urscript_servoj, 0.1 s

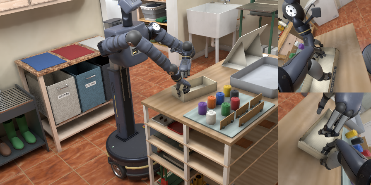R joints 114 6 -146 92 -25 16 135, 516 -1 40, -3 -13 -99, 27 95 -14, 17, tips 16 30 124, 24 62 125, 7 63 124, -10 43 56, -22 42 51. L joints 43 35 -41 118 65 -88 -5, 452 93 103, -4 7 -100, -42 90 8, 64, tips 15 -7 124, 23 -86 125, 6 -87 125, -10 -40 66, -22 -39 59. Torso joints 673. Base. Camera 1624 -1374 973, -66 60 -45, 70 71 -9
servoj([1.9858, 0.1115, -2.5491, 1.6040, -0.4306, 0.2710, 2.3571]) # right
rq_move(210) # right
set_thumb([0.016, 0.030, 0.124]) # right
set_index([0.024, 0.062, 0.125]) # right
set_middle([0.007, 0.063, 0.124]) # right
set_ring([-0.010, 0.043, 0.056]) # right
set_little([-0.022, 0.042, 0.051]) # right
servoj([0.7528, 0.6096, -0.7117, 2.0534, 1.1375, -1.5305, -0.0950]) # left
rq_move(85) # left
set_thumb([0.015, -0.007, 0.124]) # left
set_index([0.023, -0.086, 0.125]) # left
set_middle([0.006, -0.087, 0.125]) # left
set_ring([-0.010, -0.040, 0.066]) # left
set_little([-0.022, -0.039, 0.059]) # left
set_torso([0.673])
set_base([0.000, 0.000, 0.0000])

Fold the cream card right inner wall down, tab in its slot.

servoj([1.9796, 0.1105, -2.5509, 1.6004, -0.4318, 0.2700, 2.3554]) # right
rq_move(248) # right
set_thumb([0.017, 0.045, 0.119]) # right
set_index([0.023, 0.052, 0.122]) # right
set_middle([0.006, 0.055, 0.121]) # right
set_ring([-0.011, 0.043, 0.056]) # right
set_little([-0.021, 0.042, 0.051]) # right
servoj([0.7428, 0.5639, -0.7555, 2.1436, 0.9942, -1.5782, 0.1426]) # left
rq_move(84) # left
set_thumb([0.015, -0.008, 0.124]) # left
set_index([0.023, -0.087, 0.125]) # left
set_little([-0.021, -0.039, 0.059]) # left
set_base([0.000, 0.000, -0.0005])
